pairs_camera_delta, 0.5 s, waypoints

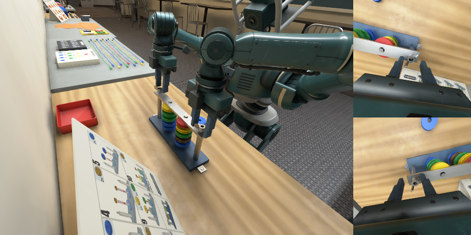R -56 -119 626, -8 80 60, 54 54 -65, 44. L 66 26 448, -7 79 60, 54 54 -65, 44. Base. Camera 445, 7 -80 -60

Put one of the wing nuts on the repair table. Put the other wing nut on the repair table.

R: position x=-5 y=+9 z=-6 rotation rx=+0.2 ry=+0.2 rz=-0.2 | L: position x=+5 y=-2 z=+10 rotation rx=-0.1 ry=-0.1 rz=+0.2 | base forward=+0 left=+0 turn_left=+0.0
